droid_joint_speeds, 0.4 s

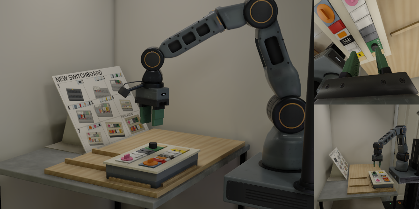R joints -28 12 109 1 58 -47, 420 196 169, 0 1 -100, 96 -27 0, 40. Torso joints 496. Base. Camera -374 1537 504, 49 -85 -18, -86 -50 1

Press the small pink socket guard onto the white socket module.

[0.66, -0.39, 0.48, 0.00, -0.11, -0.08, 0.58, 0.000, 0.000, 0.000, 0.000]
